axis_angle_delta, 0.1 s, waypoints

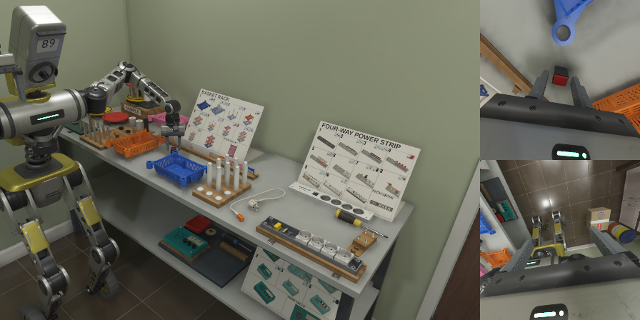R 282 -192 471, 0 0 -100, 0 -100 0, 110. L 162 538 47, 0 0 -100, -73 -68 0, 44. Base. Camera 1361 -533 793, -53 72 -45, 79 61 5

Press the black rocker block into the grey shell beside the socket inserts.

right position: 0.0 0.0 -0.1
left position: 0.0 0.0 -0.7; rotation: 0.02 0.05 1.00 0.3
base: 0.0 0.0 0.0
